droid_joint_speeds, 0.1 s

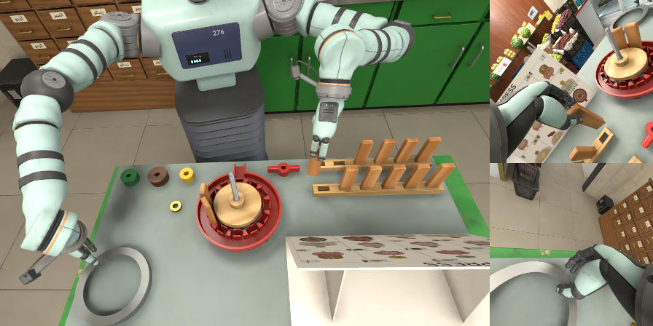R joints 105 46 -123 46 -89 106 -58, 612 -346 59, 24 17 -96, -78 -55 -29, 31, tips 13 17 105, 20 61 105, 6 61 105. L joints 70 67 -35 113 102 -99 68, 526 199 199, -1 0 -100, -94 34 1, 8, tips 13 -30 104, 20 -50 106, 5 -51 105. Torso joints 220. Base. Camera 892 25 686, -60 2 -80, 15 98 -8

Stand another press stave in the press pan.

[0.01, 0.00, 0.00, -0.01, 0.00, 0.01, -0.01, 0.62, 0.000, 0.000, 0.000, 0.000, 0.000, 0.000, 0.000, 0.000, 0.000, 0.50, -0.82, -0.28, -0.76, -0.18, -0.06, -0.33, 1.00, 0.000, 0.000, 0.000, 0.000, 0.000, 0.000, 0.000, 0.000, 0.000, -0.005, 0.000, 0.000, 0.00]
